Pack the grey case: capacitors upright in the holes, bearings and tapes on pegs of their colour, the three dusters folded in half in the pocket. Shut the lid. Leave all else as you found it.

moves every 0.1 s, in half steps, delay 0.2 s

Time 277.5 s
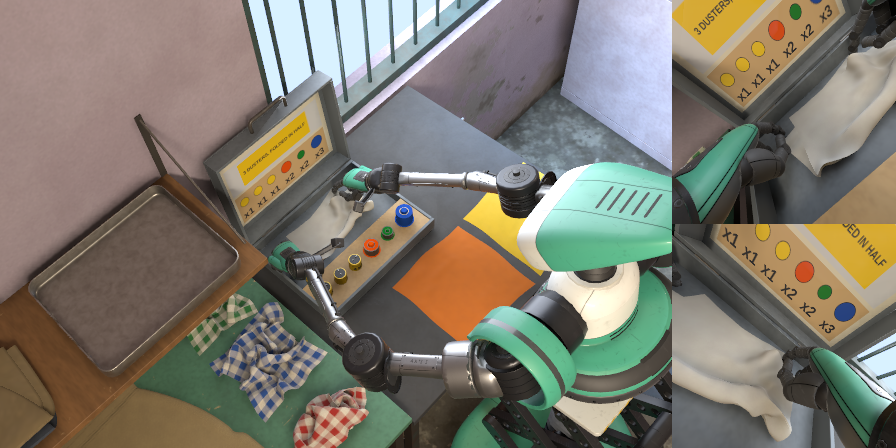C556 R472931559494600506425491566000t532578594i528610622m506540564r490538559l478537554e567859509 L431932509494600507559509420000t533422594i528390621m506460564r490463558l478463554e483863412

R500480497 L502478499497498500500
R504474499 L503472500
R507474497 L505474503i501498500
R511472494 L508482509i501498499
R512472496 L512488518
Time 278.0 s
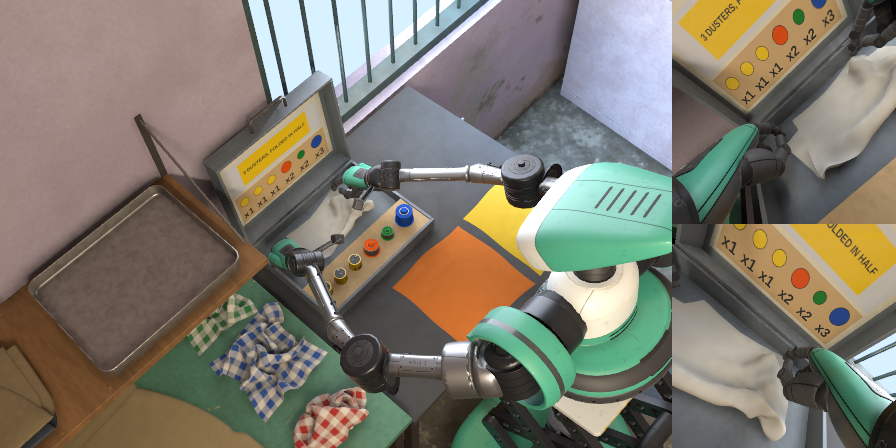C556 R472925559494600507425491566000t532578594i528610622m506540564r490538559l478537554e572858517 L431927509494600506560509420000t533422594i528391622m506460564r490463558l478463554e482862411

R516474497 L518494529
R520474496 L522494536i500499500
R523474497 L524496539
R526474497 L523496535
R527478499 L517500527
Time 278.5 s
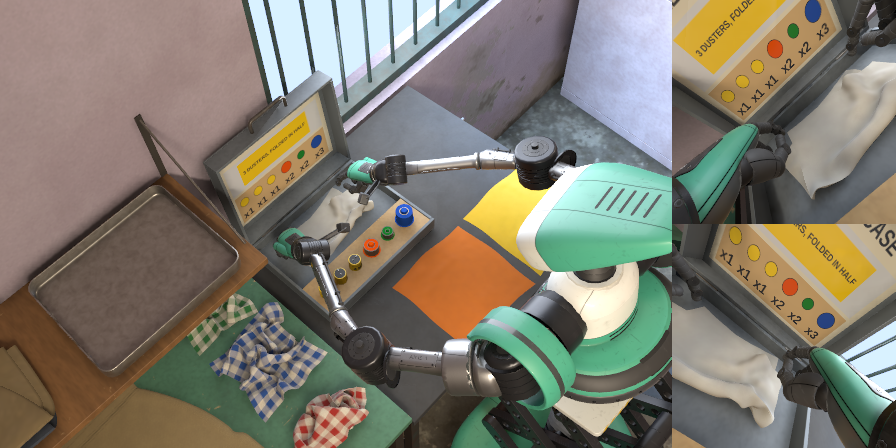C556 R476918558493600507425490566000t532578594i528610622m506540564r490538559l478537554e581855527 L436926516494600506560508420000t533422594i529390621m506460564r490463558l478463554e484862417

R527482499499500498500 L511504517
R527484499 L506514511
R523486497 L504520505
R514492499 L503514503
hold
